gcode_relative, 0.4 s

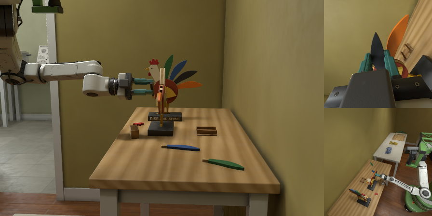R 779 257 996, 100 1 0, 0 -44 -90, 31. Base. Camera 908 -1088 1175, -6 98 -19, 100 6 0

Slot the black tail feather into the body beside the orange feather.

G91 G1 X0.9 Y-19.9 Z16.6 A0.3 B-0.2 C0.0 S0.0
